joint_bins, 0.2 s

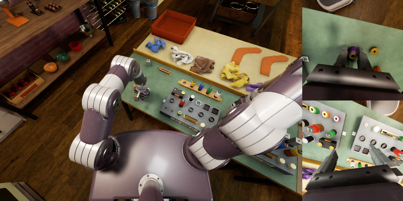R joints 53 14 27 110 0 29 -52, 263 -455 238, 1 -1 -100, 0 100 -1, 94. L joints -17 57 29 71 0 22 -12, 470 64 26, 0 0 -100, 49 87 0, 32. Torso joints 806. Base. Head 0 62. Camera 7 -2 863, 47 0 -88, 0 -100 0

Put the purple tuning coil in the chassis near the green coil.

128 128 128 128 128 128 128 255 128 128 128 128 128 128 128 0 128 128 128 128 128 128
